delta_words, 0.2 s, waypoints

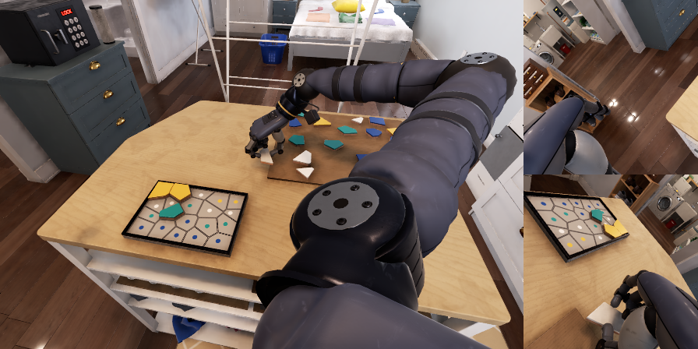R 9 450 533, 0 100 0, -98 0 -19, 13, tips 18 27 107, 18 66 108, 6 44 66, -10 42 58, -22 41 53. L -486 264 196, -1 100 0, 88 1 -48, 96, tips 15 12 123, 21 -106 124, 4 -106 125, -13 -107 122, -28 -104 102. Base. Head -61 44. Camera 496, 0 70 72, 100 0 0

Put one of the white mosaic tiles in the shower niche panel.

R left 49 up 1 near 33 ccw 19 close 13t500507497i501491496m500500498r500500499l500500499 L left 1 near 1 B500500500 E500500
